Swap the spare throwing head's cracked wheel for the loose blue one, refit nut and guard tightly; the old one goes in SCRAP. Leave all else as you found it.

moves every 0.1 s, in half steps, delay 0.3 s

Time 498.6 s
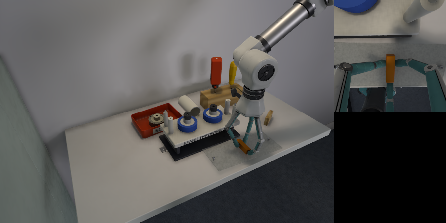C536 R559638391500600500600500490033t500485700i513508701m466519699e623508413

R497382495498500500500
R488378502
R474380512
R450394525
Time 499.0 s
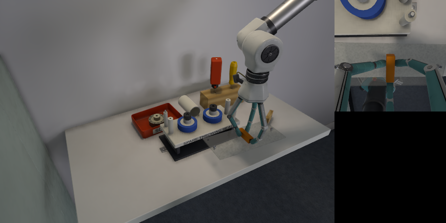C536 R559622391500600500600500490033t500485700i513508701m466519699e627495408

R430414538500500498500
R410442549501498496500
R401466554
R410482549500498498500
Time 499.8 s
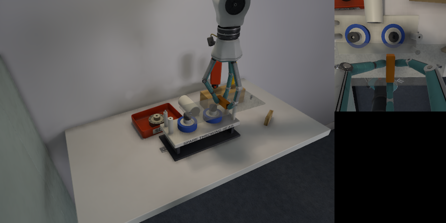C536 R537600404503600500600497492033t500485700i513508701m466519699e621505413

R451502527
R454504522
R466514511
R481520503
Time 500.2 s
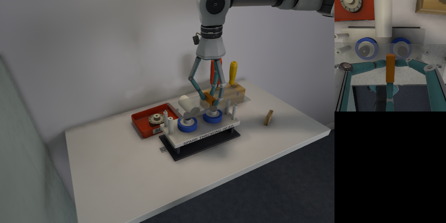C536 R528601410503600500600497492033t500485700i513508701m466519699e613537417

R494514499
hold
hold
hold
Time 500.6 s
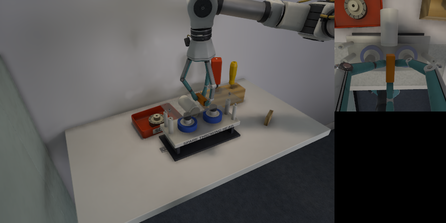C536 R524604411504600501600496492033t500485700i513508701m466519699e608546416

R501502496502498498500
R499508494504496499500
R499508494504494499500
hold
hold
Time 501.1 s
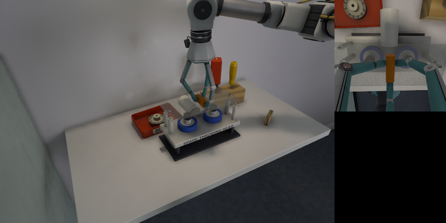C536 R524605411504600502600496492033t500485700i513508701m466519699e608547416

hold
hold
R502498498500502500500
R502500498
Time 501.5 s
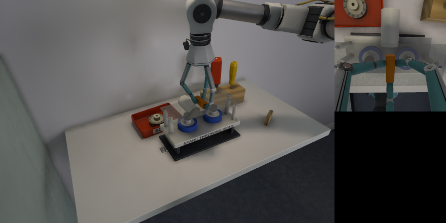C536 R524606411505600503600496495033t500485700i513508701m466519699e608547416

hold
hold
hold
R501494496
hold
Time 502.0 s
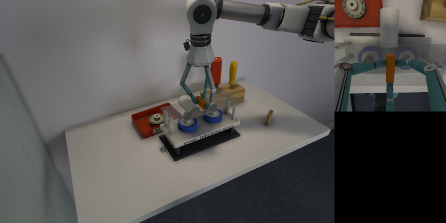C536 R524606411505600503600496494033t500485700i513508701m466519699e608547416

R501496496
R501502496
R501512496
R501520496
R501516496
hold
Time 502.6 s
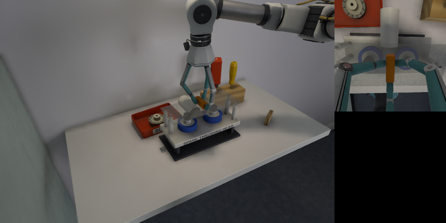C536 R524607411505600503600496494033t500485700i513508701m466519699e608547416

hold
hold
Rt500493500i508504501m488507501
Rt500487503i512507503
Rt500487503m488507501
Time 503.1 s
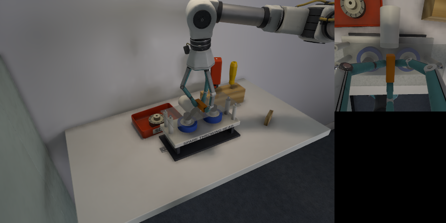C536 R524609411505600503600496494033t500485699i513508701m467519699e608547416

R500498498t500487503i511506502m489506500
Rt500488501i508504499m492505499
R500500498t500489501i507504499m496503499
Rt500490500i507504499
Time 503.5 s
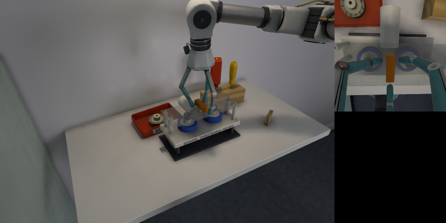C536 R524609411504600503600496494062t500472702i526515704m452527700e608547416

Rt500490500i508505500
Rt500491499i508505499
Rt500491499i508505499
Rt500491499i508505499
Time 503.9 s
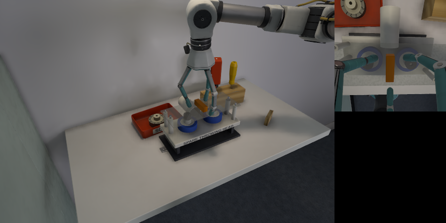C536 R524609411504600503600496494081t500461702i536521703m448530699e609547416

Rt500490499i508505499
Rt500489499i508505499
Rt500488499i505503499
Rt500490500i504502500m499501501
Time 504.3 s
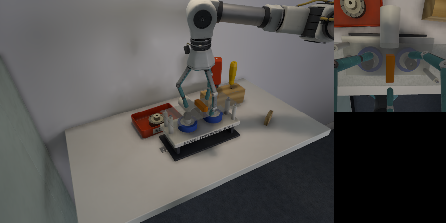C536 R524610411504600503600496494096t500450701i546527702m448530699e609547416

Rt500486501i510506501m491505502
Rt500479502i521512501m480512502
Rt500474500i527515499m474515500
Rt500478498i521512497m479512498
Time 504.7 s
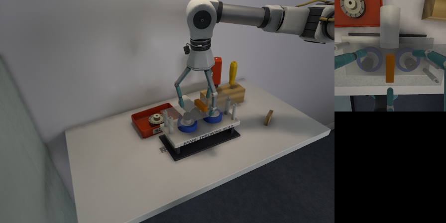C536 R524610411504600503600496494115t500435701i554532701m445532701e609547416

Rt500487498
Rt500493499m497502499
Rt500496499
Rt500497499
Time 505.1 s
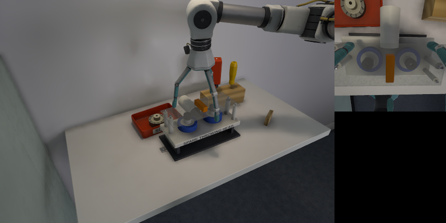C536 R524610411504600503600496494175t500406700i582548700m417548700e609547416

R501488496t500505500i495497500m505497500
R501472496t500512500i490494500m509495500
R502448502502498500500t500512500i490494500m509495499
R506424511502494500500t500511500i490494500m509495500
R514412530500484500500t500512500i490494500m510494500e521434509
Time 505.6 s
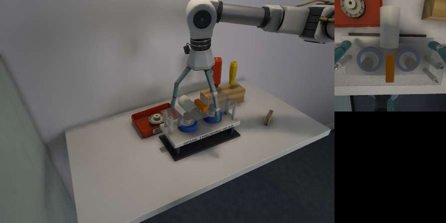C536 R524608411505600503600496494166t500410700i577545700m423545700e608547416

R527418552498472500500t500512500i490494500m510494500e533408507
R534434570498462500500t500511500i490494500m510495500
R539454579498458502500t500512500i490494500m510494500
R540466583498456502500t500512500i490494500m510494500
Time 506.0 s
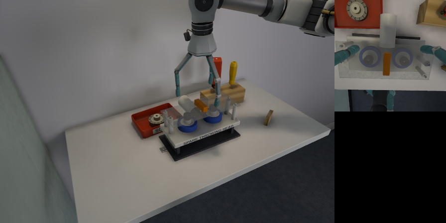C536 R526596416504600504600496502135t500426700i563537700m436537700e610539417

R540472587498456502500t500512500i490494500m510494500
R538474585498454502500t500512500i490494500m510494500
R538476585498454502500t500512500i490494500m510494500
R538476585498456502500t500512500i490494500m510494500
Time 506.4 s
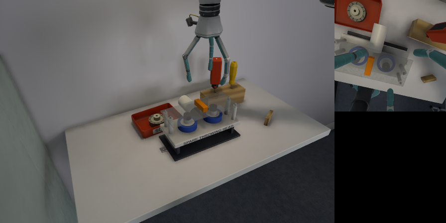C536 R532589430503600503596497527104t500442700i550529700m448530700e618518416

R540476585498456502500t500502500i497498500m503498500
R540476585498456502500t500509499i488494499m511494499
R540476585500454502500t500502500i498499500m504498500
R537478578500456502500t500508499i492495499m508495499
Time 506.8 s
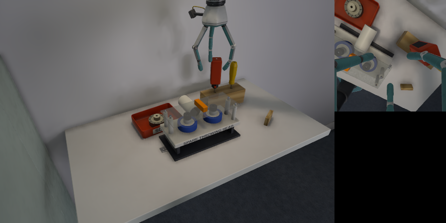C536 R538586445501600501586498551078t500455700i539522700m460523700e622509414

R534484570500460500500t500498500i503502500m498501500
R527494550500466500500
R516508529500474500500
R508512511500484500500
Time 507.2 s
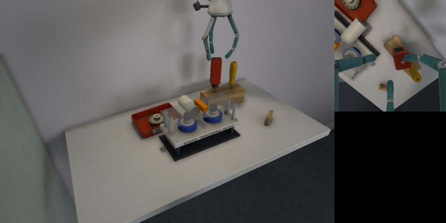C536 R544583459500600500571500571063t500461699i532519699m467519699e622508414

hold
hold
hold
hold
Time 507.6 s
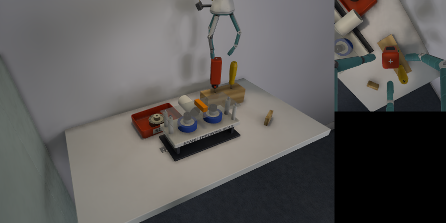C536 R546584463500600500562500579071t500458699i536521699m464521699e622510414

R501498496500506500500
R500498498500514500500
R500500498500524500500
R498500498500532500500
R499502496500538500500
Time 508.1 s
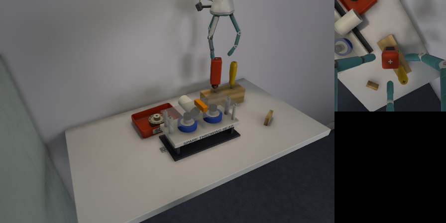C536 R546585463500600500564500577071t500458699i536521699m464521699e622510414

R499502496500542500500
R499504496500544500500
R499506496502544500500
R498522498502540500500
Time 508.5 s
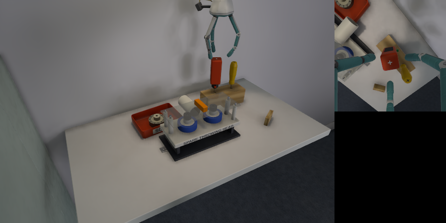C536 R546585463500600499578500562071t500458699i536521699m464521699e621511414

R500542498500532500500
R502572498500520500500
R502594498
R504608499
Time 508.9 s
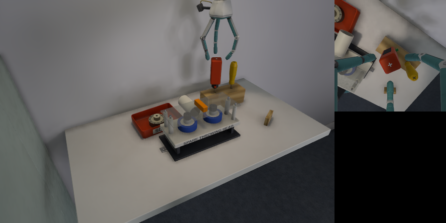C536 R545589463500600500591500542071t500458699i536521699m464521699e621511415

R504608499
R504594499
R502576498
R503554496
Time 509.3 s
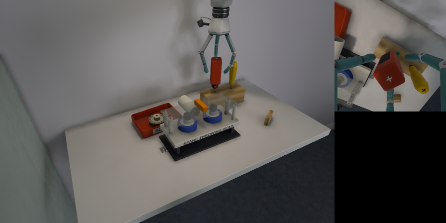C536 R546606464500600500592500538071t500458699i536521699m464521699e620516416

R503540496
hold
R503508496
hold
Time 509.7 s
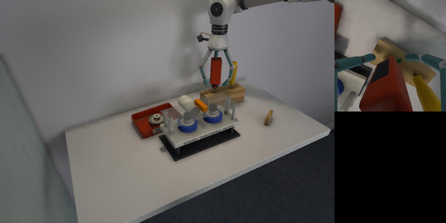C536 R546618464500600500592500538071t500458699i536521699m464521699e619521416

hold
hold
Rt500513500i489493500m511494500
Rt500513501i489493501m510494502
Rt500512501i489493501m510494502
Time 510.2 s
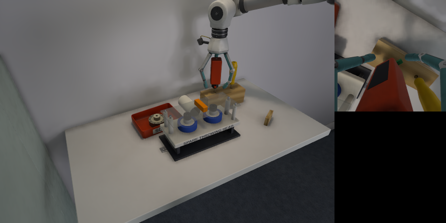C536 R546619464500600500592500538071t500458699i536521699m464521699e619521416

Rt500509500i489493500m511494500
Ri488493499m513493499
R501498496i487493499m512493499
Rt500502500m513492498
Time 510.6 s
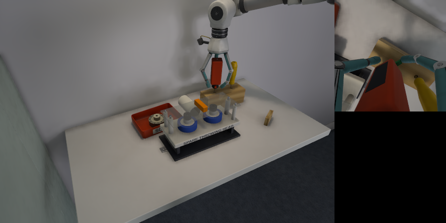C536 R546619464500600500592500538045t500473700i526515700m475514701e619521416

Rt500503499m512492497
Rt500504499
Rt500506499
Ri494498498m511492497
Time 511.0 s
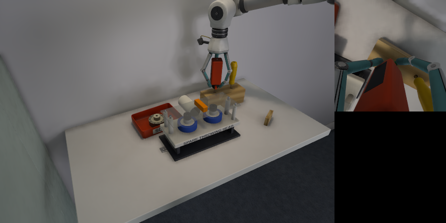C536 R546619464500600500592500538031t500476700i518510701m482511701e619521416

Rt500507498
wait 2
Rt500486501i513507501m487507501
Rt500485501
Rt500484501i514507500m487507500
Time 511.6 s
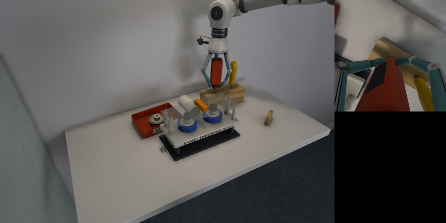C536 R546619464500600500592500538030t500478699i519510700m483512702e619521416

Rt500487499i511507498m489506498
Rt500493499i506505499m492504498
Rt500498499i503503499m495502498
Rt500502500m499500499
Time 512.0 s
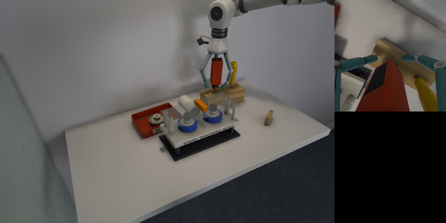C536 R546619464500600500592500538066t500459700i534519700m468520702e619521416

hold
Ri499500500
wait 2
R503500496500516500500
R503502494500532500500
R503506492500550500500
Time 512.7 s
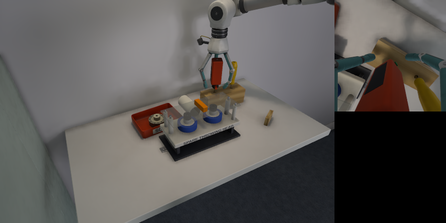C536 R546619464500600500592500538072t500458699i537522700m463522700e619521416

R503508490500558500500
R503516490502556500500
R503522492504546499500
R503526494506530499500
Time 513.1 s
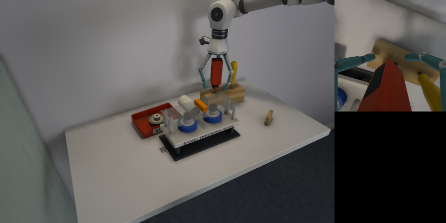C536 R546620463500600500599500516072t500458699i536522700m463522700e619521416

R501524494
R501516496
hold
R503500496502500498500
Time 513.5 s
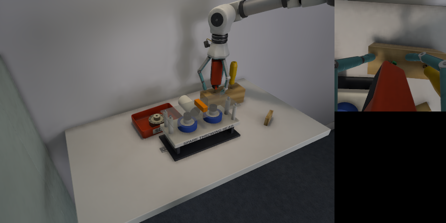C536 R547625463501600502600499494072t500458699i536522700m463522700e618522416

hold
R501496496
hold
hold
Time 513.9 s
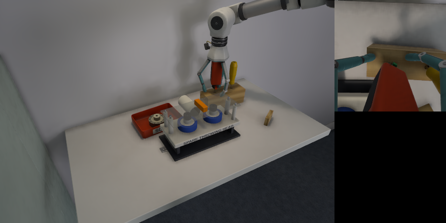C536 R547626463502600503600499494072t500458699i536522700m463522700e618523416

Rt500505487i496497487m504497487
hold
Rt500504487i497498487m503498487
Rt500504487i497498487m503498487
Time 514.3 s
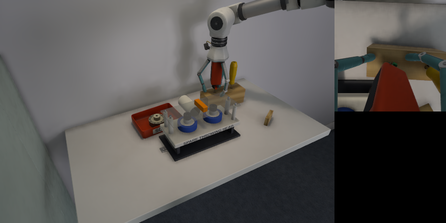C536 R547626463502600503600498494067t500460696i534520696m466520696e618523416

R502496498498500500500t500505487i497498487m504498487
Rt500505487i497498487m503498487
Rt500504492i497498491m503498491
Rt500504496i496498495m503498495
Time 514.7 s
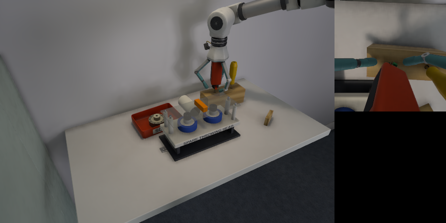C536 R547626463502600503600498494053t500467676i528516676m472516676e618523416

R501496496t500504499i496498499m504498499
Rt500506500i495497500m505497500
Rt500505500i496497500m505497500
Rt500505500i495497500m505497500
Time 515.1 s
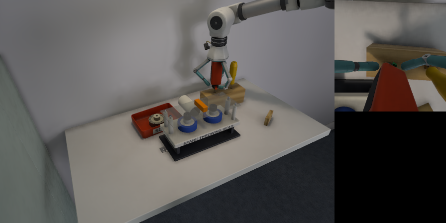C536 R547626463502600502600498494042t500473668i524514668m476514668e618524416

Rt500506500i495498500m505497500
Rt500500499i495498500m505497500
Rt500505497i494497497m506497497
Rt500515490i483490489m517490489
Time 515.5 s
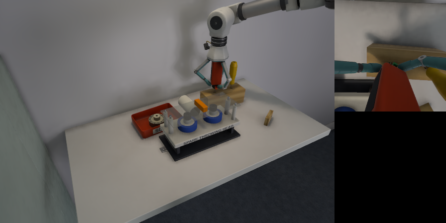C536 R547626463502600502600498494030t500479668i519511668m482511668e618524416

Rt500525484i474485481m526485480
Rt500526482i471483478m529483478
Rt500525484i472483479
Rt500524485i473483480m528483480
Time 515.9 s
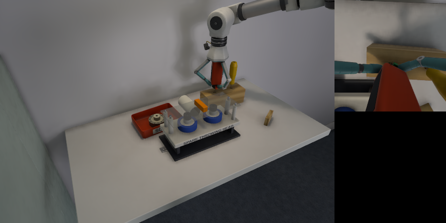C536 R547626463502600502600498494026t500481666i516510667m484510667e618524417

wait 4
R501492494
hold
R503492494
hold
hold
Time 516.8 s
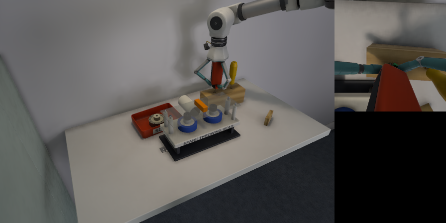C536 R547626463502600502600498494025t500481666i516510666m484510667e618523416

R503476496
R501456496
R501430496m528482479
R501418496
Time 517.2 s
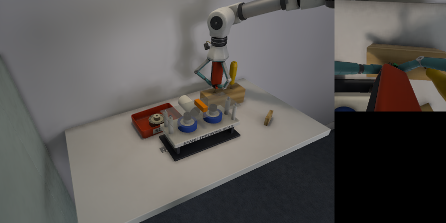C536 R547626463502600502600498494025t500481666i516510666m484510667e618523416

R503404496
R501400490
R505394468
R507396438
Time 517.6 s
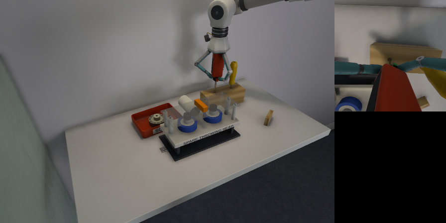C536 R547614463502600502600498494025t500481666i516510666m483510667e620516416

R512412407e535420471
R513430385498500500500
R515446371496500499500
R515452369
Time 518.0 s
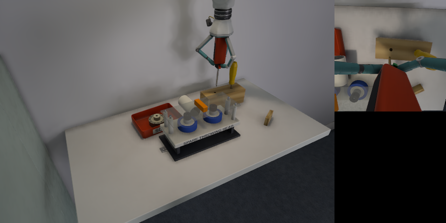C536 R548597455502600503600498494025t500481666i516510666m483510667e624503412

R515458375496500499500
R513464387t500523486i473483479
R510486419496500499500
R505506450
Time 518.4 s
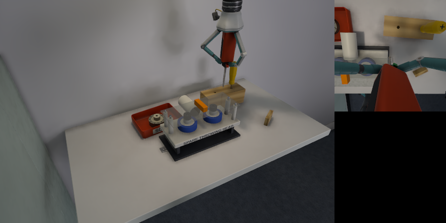C536 R550589434502600502600498494025t500481666i516510666m483510667e630491405

R504512476
R501508490
hold
hold
